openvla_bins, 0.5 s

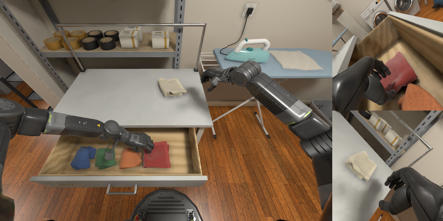R 203 -128 663, -10 43 90, -37 -85 37, 40, tips 15 20 125, 21 74 125, 4 74 125, -12 75 122, -27 77 109. L -116 211 683, 12 63 77, -99 7 10, 40, tips 15 -20 124, 21 -74 125, 4 -75 125, -13 -74 122, -28 -76 109. Base. Head 0 49. Camera 1386, 0 -63 -77

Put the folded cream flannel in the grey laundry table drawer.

87 114 153 130 135 135 105 128 128 128 128 128 128 128 128 128 128 128 128 128 128 128 127 104 100 128 133 121 106 128 128 128 128 128 128 128 128 128 128 128 128 128 128 128 128 128 128 128 128
